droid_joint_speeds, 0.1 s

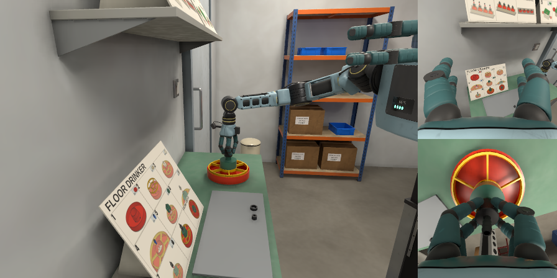R joints 35 63 -34 64 69 -84 124, 463 -551 124, 0 1 -100, -69 -72 -1, 11, tips 19 -13 129, 19 13 130, -19 15 130, -19 -15 130. L joints 46 83 -21 138 -105 27 -61, 477 149 567, 76 -65 -7, -65 -76 1, 112, tips 19 66 131, 19 -66 131, -19 -66 131, -19 66 131. Torso joints 845. Base. Camera 814 531 560, -22 -92 -31, -97 24 -1

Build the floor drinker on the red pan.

[-0.12, -0.04, 0.19, 0.05, -0.13, -0.03, 1.90, 1.00, 0.000, 0.000, 0.000, 0.000, 0.000, 0.000, 0.000, 0.000, 0.000, 0.000, 0.000, 0.000, 0.00, 0.00, 0.00, 0.00, -0.01, 0.01, 0.01, 0.00, 0.000, 0.000, 0.000, 0.000, 0.000, 0.000, 0.000, 0.000, 0.000, 0.000, 0.000, 0.000, 0.000, 0.000, 0.000, 0.00]
